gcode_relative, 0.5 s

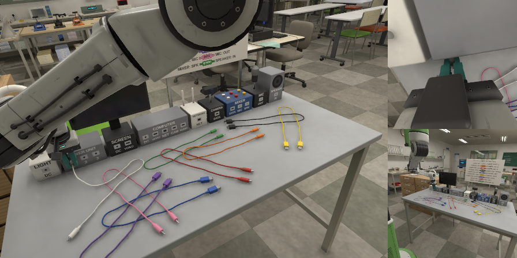R 845 263 849, 22 0 -98, 0 -100 0, 12. Base. Camera 41 173 1371, 76 -37 -53, -48 -88 -7

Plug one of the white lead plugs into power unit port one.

G91 G1 X-3.1 Y0.5 Z-0.1 A0.2 B0.0 C0.1 S23.7
M100 (base) 0.3 0.0 0.0
